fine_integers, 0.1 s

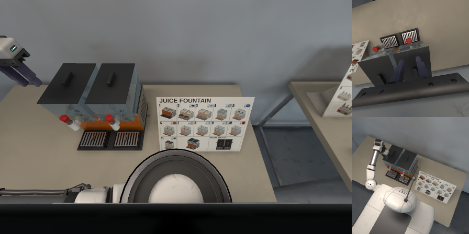R 552 439 425, 0 0 -100, 1 100 0, 30. Base. Head 0 58. Camera 239 0 725, 53 0 -85, 0 -100 0
55179,43898,42510,81,31385,29,3023,0,0,0,-3,10114

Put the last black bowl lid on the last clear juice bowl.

55018,43926,42484,89,31410,-35,3024,-12,-6,0,4,10101
